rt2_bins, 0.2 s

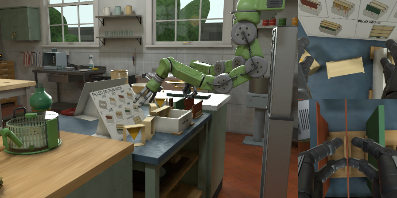R 443 -406 141, 7 46 -88, 99 -15 0, 14, tips 18 -15 147, 18 15 147, -18 6 140, -18 -7 139. L 604 153 207, 57 -6 -82, -10 -99 0, 126, tips 18 71 147, 18 -71 146, -18 -71 147, -18 71 147. Base. Camera 81 1676 520, 30 -94 -18, -95 -31 0

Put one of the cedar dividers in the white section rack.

0 132 144 156 128 128 126 227 128 128 128 128 128 128 128 128 128 128 128 128 128 128 128 128 128 128 1 128 128 128 128 128 128 128 128 128 128 128 128 128 128 128
